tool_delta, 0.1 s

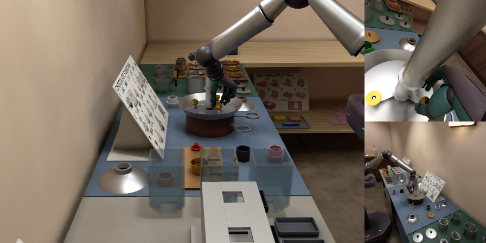R 138 519 1413, -9 99 10, 77 1 64, 33, tips 16 19 125, 24 67 125, 7 68 125, -10 40 66, -22 39 60. Base. Camera 642, 0 39 92, 100 1 0

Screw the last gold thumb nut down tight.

R502510500500500500489t500511498i500500500m500500500r500500499l500500499 B500500500
